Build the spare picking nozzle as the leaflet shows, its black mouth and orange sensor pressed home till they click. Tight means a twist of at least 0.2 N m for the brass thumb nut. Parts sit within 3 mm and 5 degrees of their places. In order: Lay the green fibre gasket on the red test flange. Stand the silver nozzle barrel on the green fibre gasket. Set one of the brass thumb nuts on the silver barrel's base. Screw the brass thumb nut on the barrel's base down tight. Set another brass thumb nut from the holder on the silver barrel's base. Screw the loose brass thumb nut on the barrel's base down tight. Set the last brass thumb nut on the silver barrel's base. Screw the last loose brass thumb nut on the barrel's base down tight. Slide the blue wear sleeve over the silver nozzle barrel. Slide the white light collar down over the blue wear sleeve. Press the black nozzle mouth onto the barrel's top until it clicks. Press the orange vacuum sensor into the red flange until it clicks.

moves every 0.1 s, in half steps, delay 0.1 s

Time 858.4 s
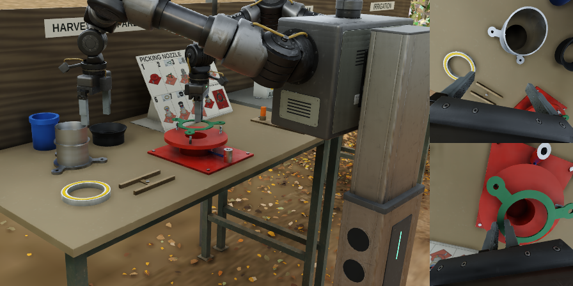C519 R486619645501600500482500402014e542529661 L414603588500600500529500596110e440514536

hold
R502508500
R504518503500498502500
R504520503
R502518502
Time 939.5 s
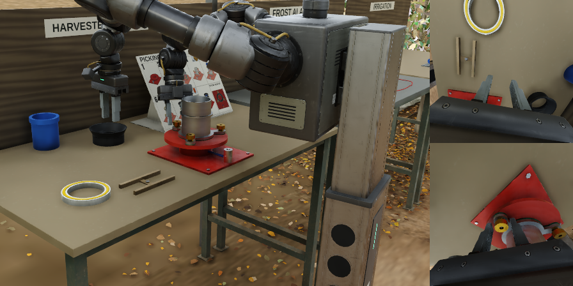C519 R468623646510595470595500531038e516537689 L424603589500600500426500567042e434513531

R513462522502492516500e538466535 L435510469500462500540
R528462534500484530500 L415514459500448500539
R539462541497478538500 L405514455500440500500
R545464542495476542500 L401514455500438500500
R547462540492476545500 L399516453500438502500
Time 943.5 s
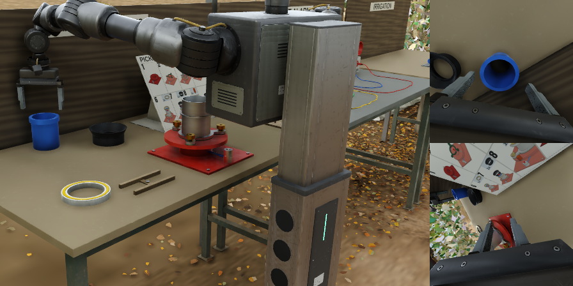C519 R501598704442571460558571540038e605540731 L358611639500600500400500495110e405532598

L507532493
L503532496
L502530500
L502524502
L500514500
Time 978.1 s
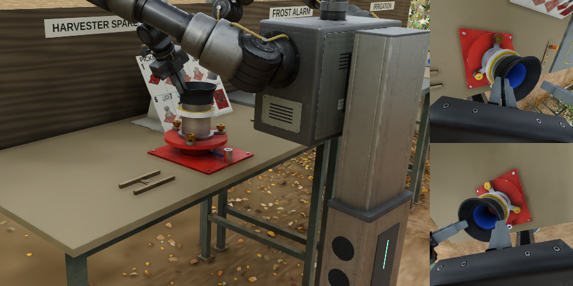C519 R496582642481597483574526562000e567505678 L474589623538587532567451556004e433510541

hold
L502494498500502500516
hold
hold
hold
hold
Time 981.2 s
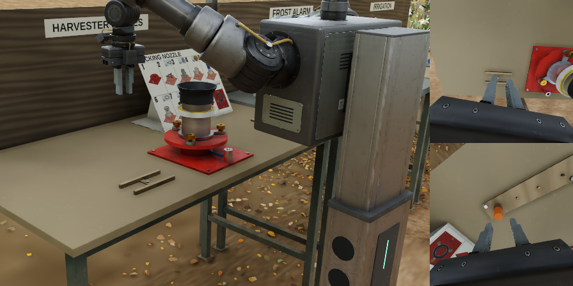C519 R549622730486598490556500417038e606535700 L434583587500600500577500564020e436498527

R500500502
hold
hold
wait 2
R498500500 L498502500
hold
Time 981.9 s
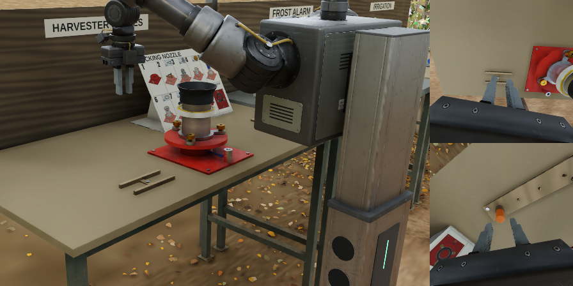C519 R550622731485598490555500416038e606536700 L434583587500600500577500564020e436498527

R498500500
hold
hold
R500512500
R498526500
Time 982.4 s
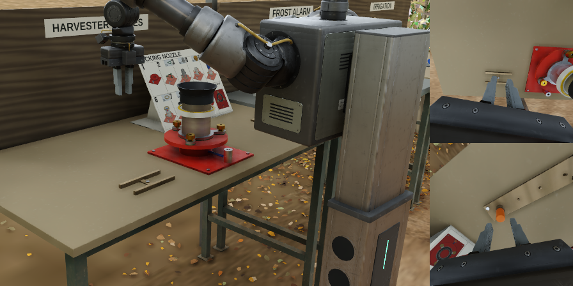C519 R549623731485598490555500416038e605536700 L434584587500600500577500564020e436498527

R496536499
R498538500
R500532500
R500526500
R500514500
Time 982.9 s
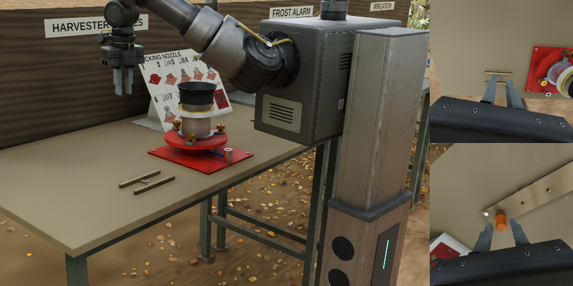C519 R549631731485598490555500416038e604541700 L434584587500600500577500564020e436498527

hold
hold
R500498498502500500462
hold
R500500500500500500500
hold
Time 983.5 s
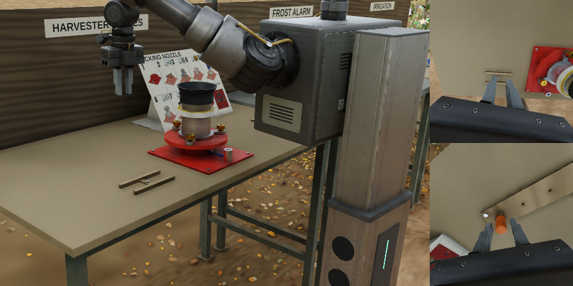C519 R549632731485599491555501416034e604542700 L434584587500600500577500564020e436498527

R500500500
hold
hold
hold
R500484500
R501466496
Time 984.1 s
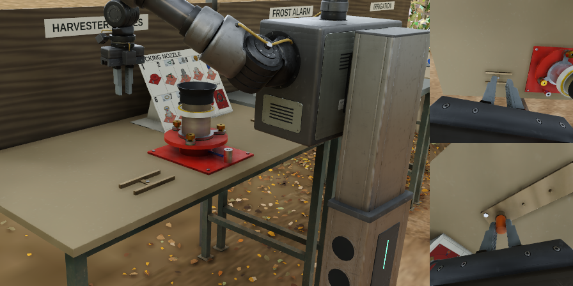C519 R549632731485598491555500416020e604542700 L434584587500600500577500564020e436498527

R501456474
R503458448
R506464420e551472499
R508470404498502500500
R508474394
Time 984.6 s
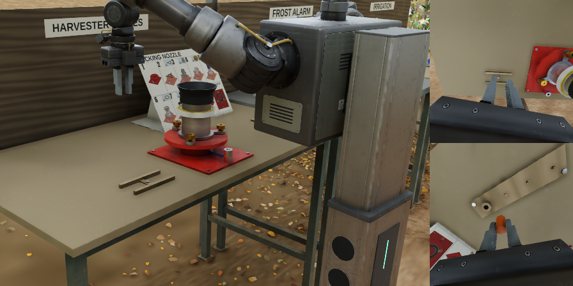C519 R549622718485599491555501416020e612536700 L434584587500600500577500564020e436498527

R506474392498502500500
R502476393 L500500500
R498480393
R492484390
R488486392498502500500e472484498
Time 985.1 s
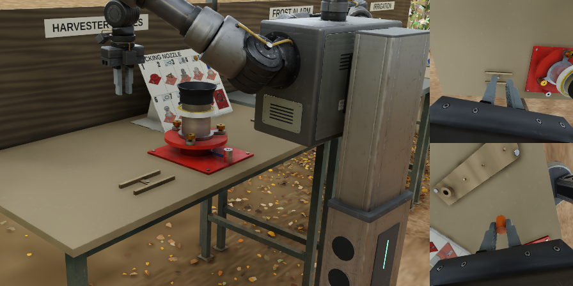C519 R550616690485599491553501415020e619533699 L434584587500600500577500564020e436498527

R482488393
R480490390
R476494390
R474496394500502500500
R469498395e399482483
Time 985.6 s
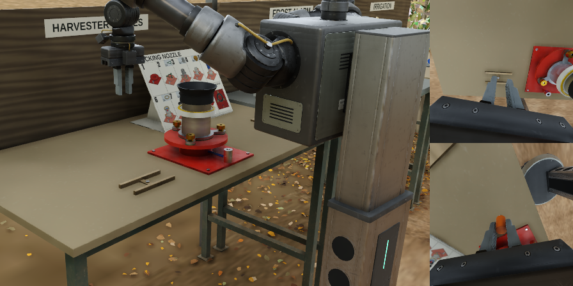C519 R545613662485599491552500415020e607530699 L434584587500600500577500564020e436498527

R465500397e389484473
R463502398e384486465
R459504400498502500500e381488454
R452506403
R446510406
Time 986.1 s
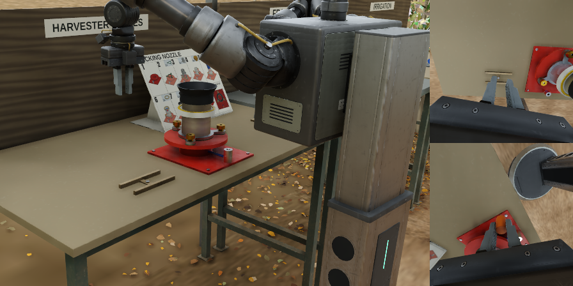C519 R534614635485599492551500414020e577526691 L434584587500600500577500564020e436498527

R437514411
R432518421500502500500
R428520432
R430520447
R446518465
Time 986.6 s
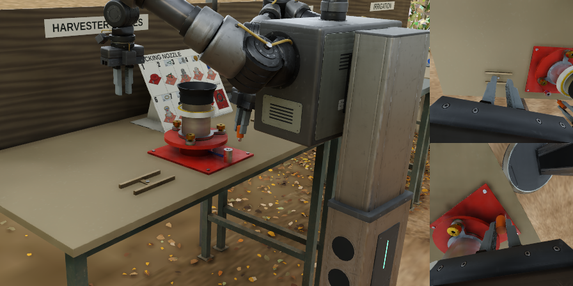C519 R517619614486599492550500414020e549529674 L434584587500600500577500564020e436498527

R462512481
R483506494
hold
hold
hold
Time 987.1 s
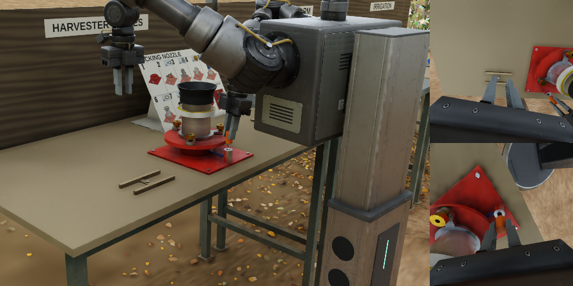C519 R510621610485599492550500414020e542532668 L434584587500600500577500564020e436498527

R500500500500502500500
hold
R500504502500500502500
R499508506
R499512506498500502500
R500514502498500502500e503508506
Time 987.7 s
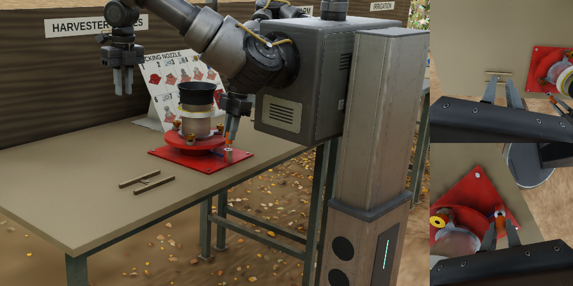C519 R510622610484598492550501413020e543533669 L434584587500600500577500564020e436498527

R500516500
R500516500
R500518500
R500520500
R500520500
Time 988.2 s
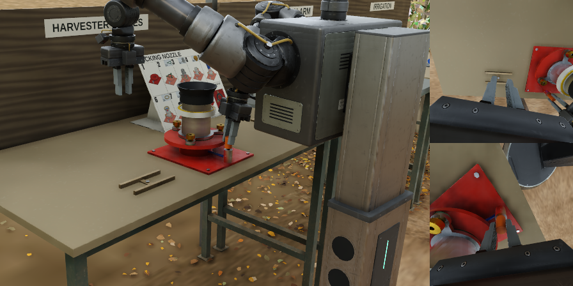C519 R509626611484598491550500413020e543536670 L434584587500600500577500564020e436498527

R498524500
R498526500
R498528500
R498528500500500500500
hold
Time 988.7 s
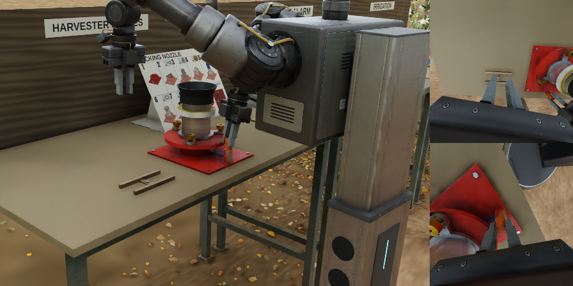C519 R509627611483598491550500413020e542537669 L435583587500600500577500564020e436498527

hold
R498518500
R500510500
R500504500
R498498500
R498496500
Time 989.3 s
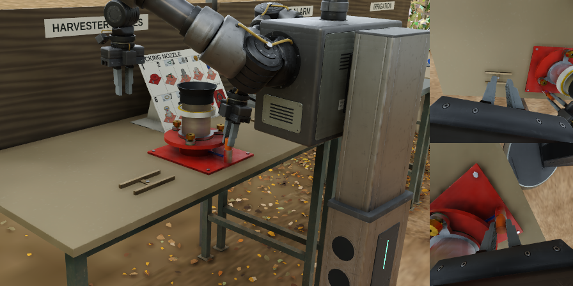C519 R509627611484598491550500413020e542537669 L434584587500600500577500564020e436498527

hold
hold
hold
R498496500500500500516
hold
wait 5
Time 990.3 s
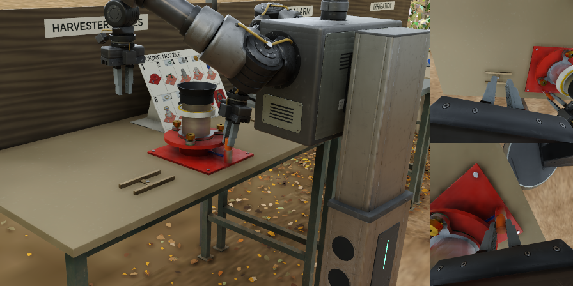C519 R509627611484598491550500413020e542537669 L434584587500600500577500564020e436498527

hold
hold
hold
R504490503
R506474503
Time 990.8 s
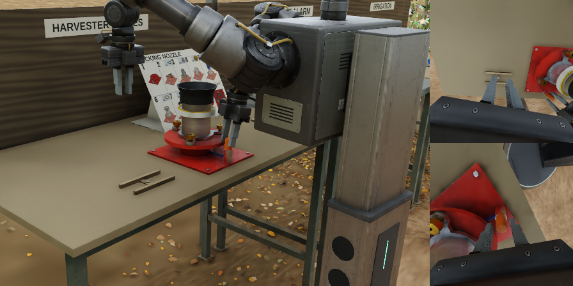C519 R509626611484598491550500413036e542537669 L434584587500600500577500564020e436498527

R512454504
R519434507502500498500
R527418510503500494500e526420503
R535410511503500492500e532412500
R537408511505500493500
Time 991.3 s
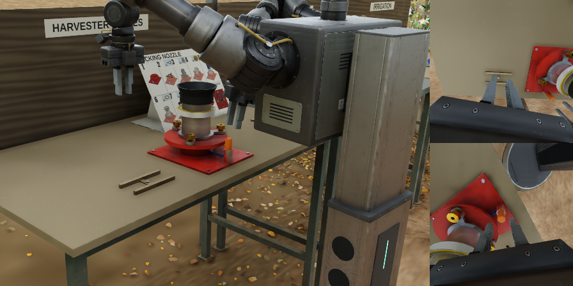C519 R514610612486599492550500413036e546524670 L434584587500600500577500564020e436498527

R537414511505500493500
R529430508503500492500
R521450507501500494500
R511472506501500496500
R506490503
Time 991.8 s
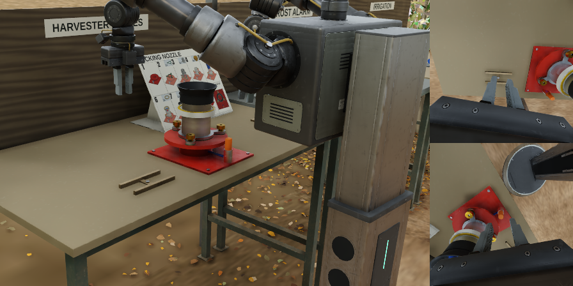C519 R522592615491599495550500413036e555506670 L434584587500600500577500564020e436498527

R500498500
hold
hold
hold
hold
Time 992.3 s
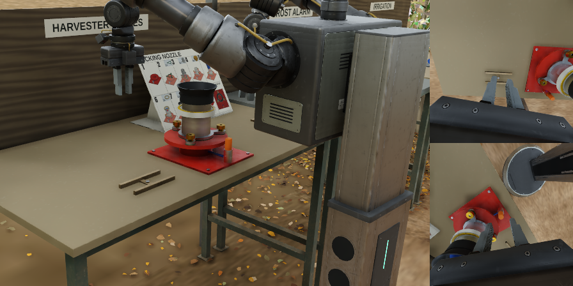C519 R522591615492600495550500413036e556505670 L434584587500600500577500564020e436498527

hold
hold
hold
hold
hold
